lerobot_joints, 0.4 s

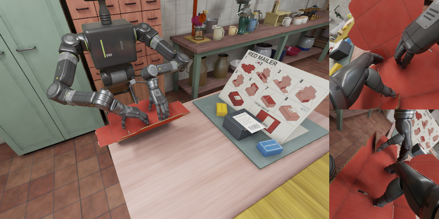R joints 62 25 -55 77 84 -72 -47, 530 -56 835, 2 3 -100, 9 100 3, 96, tips 16 -11 122, 21 105 125, 4 106 126, -12 107 122, -28 103 103. L joints 62 28 -68 104 30 -84 75, 526 63 850, 2 -14 -99, -99 -12 -1, 96, tips 16 13 122, 21 -108 123, 4 -107 125, -13 -107 121, -28 -105 102. Torso joints 259. Base. Camera 1175 -182 1430, -71 33 -62, 45 89 -4
{"right_j1.pos": 61.7, "right_j2.pos": 25.1, "right_j3.pos": -55.4, "right_j4.pos": 77.1, "right_j5.pos": 84.1, "right_j6.pos": -72.2, "right_j7.pos": -47.2, "right_grip.pos": 100, "right_thumb_x.pos": 15.6, "right_thumb_y.pos": -11.3, "right_thumb_z.pos": 122.1, "right_index_x.pos": 21.1, "right_index_y.pos": 104.6, "right_index_z.pos": 124.6, "right_middle_x.pos": 4.1, "right_middle_y.pos": 106.4, "right_middle_z.pos": 125.6, "right_ring_x.pos": -12.4, "right_ring_y.pos": 106.9, "right_ring_z.pos": 121.7, "right_little_x.pos": -28.0, "right_little_y.pos": 103.1, "right_little_z.pos": 102.9, "left_j1.pos": 62.2, "left_j2.pos": 28.2, "left_j3.pos": -67.7, "left_j4.pos": 104.2, "left_j5.pos": 30.2, "left_j6.pos": -83.9, "left_j7.pos": 75.4, "left_grip.pos": 100, "left_thumb_x.pos": 15.9, "left_thumb_y.pos": 12.8, "left_thumb_z.pos": 122.3, "left_index_x.pos": 21.2, "left_index_y.pos": -108.4, "left_index_z.pos": 123.1, "left_middle_x.pos": 3.9, "left_middle_y.pos": -107.0, "left_middle_z.pos": 125.0, "left_ring_x.pos": -12.8, "left_ring_y.pos": -107.3, "left_ring_z.pos": 121.4, "left_little_x.pos": -28.1, "left_little_y.pos": -104.5, "left_little_z.pos": 102.1, "t1.pos": 258.9, "forward.pos": 0.0, "left.pos": 0.0, "turn_left.pos": 0.0}

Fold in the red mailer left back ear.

{"right_j1.pos": 61.2, "right_j2.pos": 24.8, "right_j3.pos": -56.5, "right_j4.pos": 76.0, "right_j5.pos": 83.2, "right_j6.pos": -72.6, "right_j7.pos": -47.3, "right_grip.pos": 91, "right_thumb_x.pos": 16.6, "right_thumb_y.pos": -8.3, "right_thumb_z.pos": 122.3, "right_index_x.pos": 21.2, "right_index_y.pos": 106.8, "right_index_z.pos": 124.3, "right_middle_x.pos": 4.4, "right_middle_y.pos": 98.5, "right_middle_z.pos": 127.4, "right_ring_x.pos": -12.2, "right_ring_y.pos": 106.4, "right_ring_z.pos": 121.7, "right_little_x.pos": -28.5, "right_little_y.pos": 104.1, "right_little_z.pos": 102.6, "left_j1.pos": 58.1, "left_j2.pos": 41.9, "left_j3.pos": -63.6, "left_j4.pos": 110.4, "left_j5.pos": 35.1, "left_j6.pos": -69.9, "left_j7.pos": 66.6, "left_grip.pos": 100, "left_thumb_x.pos": 16.9, "left_thumb_y.pos": 9.9, "left_thumb_z.pos": 123.2, "left_index_x.pos": 21.1, "left_index_y.pos": -106.7, "left_index_z.pos": 124.0, "left_middle_x.pos": 3.9, "left_middle_y.pos": -106.8, "left_middle_z.pos": 125.0, "left_ring_x.pos": -12.2, "left_ring_y.pos": -106.8, "left_ring_z.pos": 121.8, "left_little_x.pos": -28.0, "left_little_y.pos": -104.8, "left_little_z.pos": 101.9, "t1.pos": 258.2, "forward.pos": 0.0, "left.pos": 0.0, "turn_left.pos": 0.0}
